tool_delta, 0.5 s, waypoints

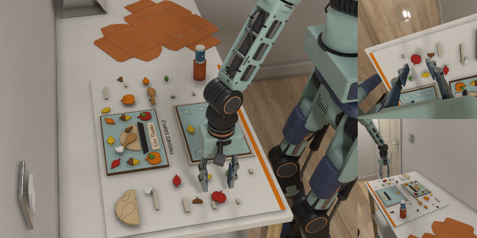R 94 950 837, 1 100 1, -98 1 -18, 56. Base. Camera 1018, 0 66 75, 100 1 0

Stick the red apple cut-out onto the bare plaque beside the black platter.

R502500509500501499500 B500500500
